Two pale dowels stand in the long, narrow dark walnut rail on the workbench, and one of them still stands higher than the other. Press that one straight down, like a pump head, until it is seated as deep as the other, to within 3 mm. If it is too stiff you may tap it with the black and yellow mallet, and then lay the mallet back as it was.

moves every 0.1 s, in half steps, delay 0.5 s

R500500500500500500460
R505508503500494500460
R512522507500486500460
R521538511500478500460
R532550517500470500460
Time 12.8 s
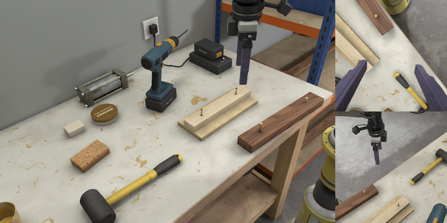C538 R538600413500600500489500401080e611539409

R535558519500464500468
R535560519500462500500
R537560520500462500500
R537560520500462500500
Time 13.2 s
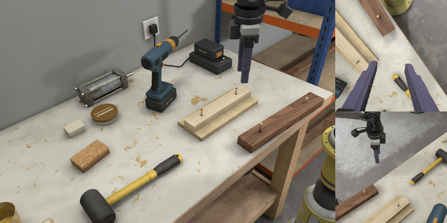C538 R540603414500600500497500400039e612539409

R534560521500462500500
R534560521500462500500
R532554517500466500500
R526544514502472501500
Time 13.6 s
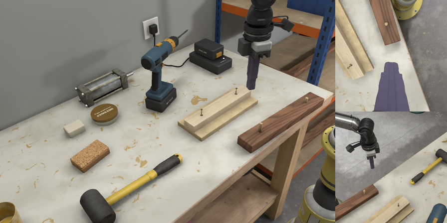C538 R549618418500600500528500404000e619539409

R519532510503480499500
R512520507501488498500
R507512504500494500500
R504504502
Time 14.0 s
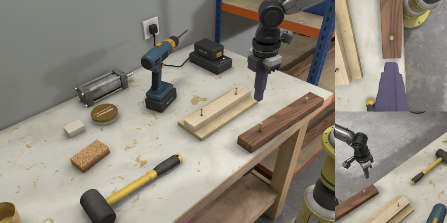C538 R556631423500600499553499415000e622539410

hold
hold
R500502500
R500516500
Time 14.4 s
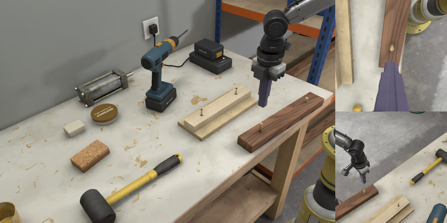C538 R559636424500600500562500422000e622540410

R504534502
R505554503
R505568503
R505562503
R504550502
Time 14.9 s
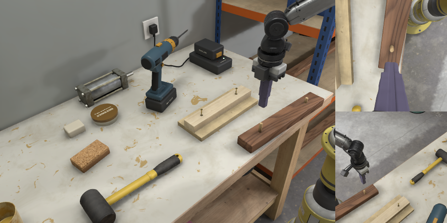C538 R559636425500600500562500422000e622540410

R502536501
R502522501
R499516502
R499522502
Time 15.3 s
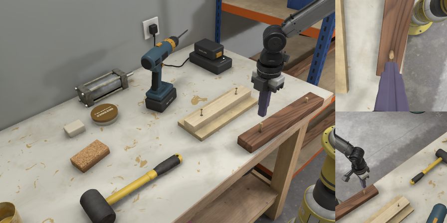C538 R561649425500600500562500422000e615542411

hold
hold
R499502502
R497482501500500500540
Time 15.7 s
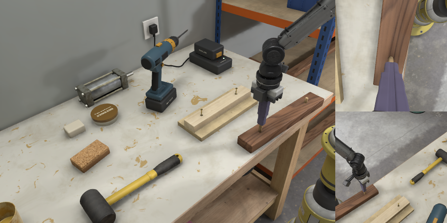C538 R561655425500600500562500422000e613543412

R481454494499500502540
R459438483499500502540
R432460470499498502540
R410490460498498504527
R400504457498500504500
R399508456498500504500
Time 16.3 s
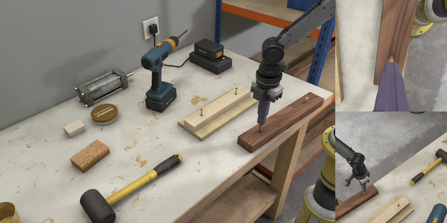C538 R561653425500600500562500422005e614542412

R399508456495500504500
R399508456
R399508459497500505500
R399508459497500505500
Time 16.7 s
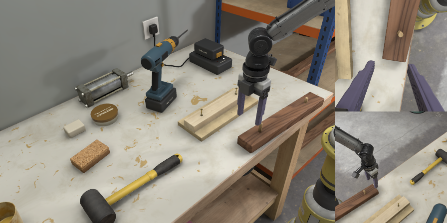C538 R544645418498600499563500422060e603544411

R400508457497500505500
R399508456497500505500
R399508456495500504500
R400508457
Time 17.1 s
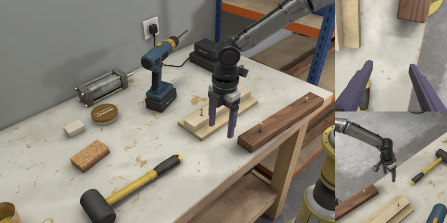C538 R524647409497600497563500422060e589548409

R400508457497500505500
R402508458
R417508464498500504500
R435506474498500504500
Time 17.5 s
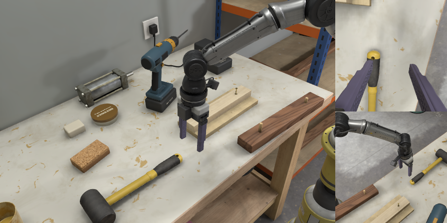C538 R501648400494600495563500422060e572558406

R451502481498500504500
R468502487
R485502494
hold
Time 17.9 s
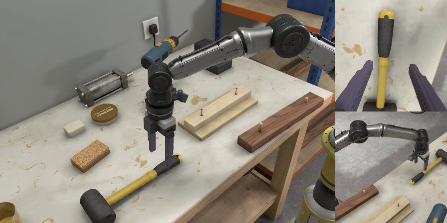C538 R477651389492599493563500422060e552578401

hold
hold
R500516500500500500485
R500536500
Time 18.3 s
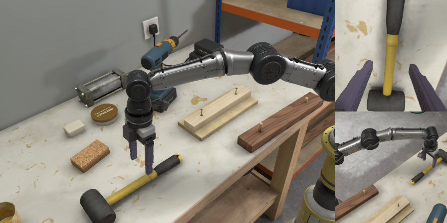C538 R468651386490599492563500422060e546587399

R502556501
R502564501
R502556501
R500540500
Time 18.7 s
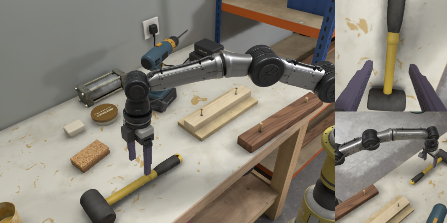C538 R468652386490599492563500422060e546587399

R500528500
R500522500
R500512500
hold
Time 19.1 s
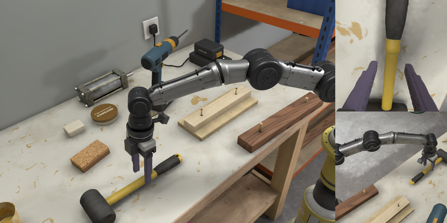C538 R468664386490599492563500422045e546589399

hold
R500500500499500502460
R500500500499500502460
R500500500500500500460
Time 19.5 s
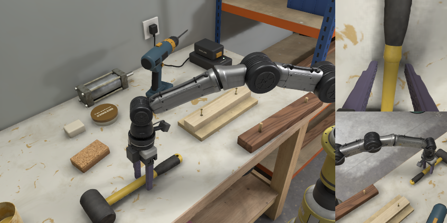C538 R468670386490599492563500422045e545591399

hold
hold
R500498500500500500460
R500500500500500500471
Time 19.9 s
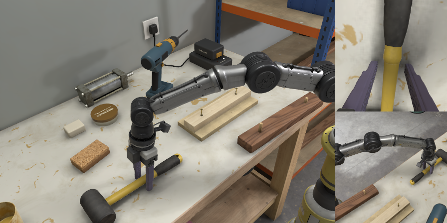C538 R468670386490599492563500422045e545591399

hold
hold
hold
R501494498508500507500
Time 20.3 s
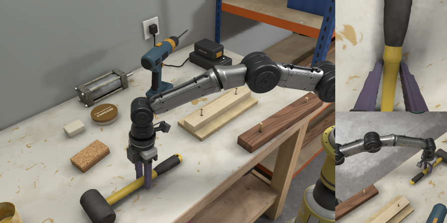C538 R468670386490599492563500422023e545591399

R501488498519500515500
R505482496533502523500
R507478495543502530500
R509474491547502535500
R512474486548500537500
R511476483552500539500
